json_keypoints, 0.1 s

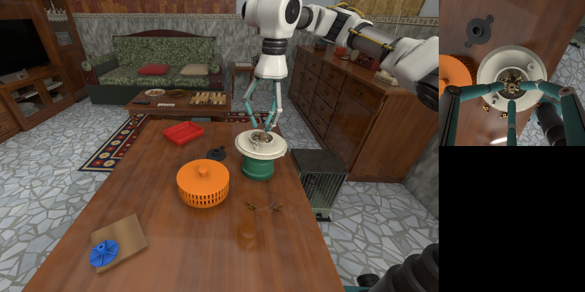R 442 -303 183, 0 0 -100, -99 12 0, 32, tips 0 -22 200, 19 11 200, -20 11 199. Base. Camera 549 249 470, 4 -83 -56, -100 -5 0
{"arm": {"points": [441.9, -302.5, 302.7, 467.8, -305.9, 182.7, 416.0, -299.5, 182.6], "thumb": [0.0, -22.4, 199.7], "index": [19.4, 11.2, 199.7], "middle": [-19.7, 11.2, 199.4]}, "base": [0.0, 0.0, 0.000]}

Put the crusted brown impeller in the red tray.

{"arm": {"points": [441.6, -303.3, 283.4, 462.6, -310.1, 163.4, 420.4, -296.8, 163.4], "thumb": [0.0, -17.4, 199.7], "index": [15.4, 9.2, 199.7], "middle": [-15.7, 9.2, 199.4]}, "base": [0.1, 0.0, 0.000]}
